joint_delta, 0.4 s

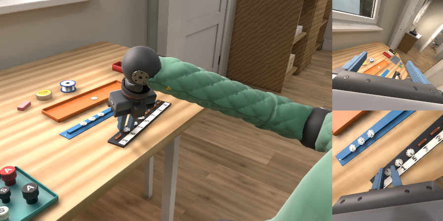R joints 63 23 -64 111 -129 101 60, 744 48 27, 35 9 -93, 22 -98 -1, 19. L joints 63 59 -31 133 52 -65 -131, 704 236 403, 88 -41 -22, -39 -91 13, 110. Torso joints 523. Camera 16 237 481, 81 -34 -48, -36 -93 5

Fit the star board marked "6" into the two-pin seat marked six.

R500500500499500500499515
